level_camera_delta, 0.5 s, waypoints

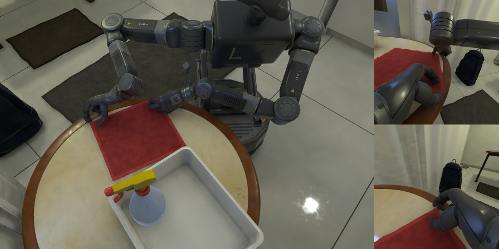R -359 893 633, -32 81 -49, -91 -12 40, 30, tips 16 24 124, 24 69 125, 6 69 125, -10 40 66, -21 39 59. L -126 895 745, -59 66 47, 70 15 69, 25, tips 16 -29 124, 23 -68 125, 7 -70 125, -10 -40 64, -22 -40 58. Camera 1581, 0 82 57, 100 0 0

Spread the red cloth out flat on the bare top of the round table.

R500504501501500500502t491498500m500501500r500500499l500500500 L500502500500500499501t499502500i500499500m500501500r500500500l500500500
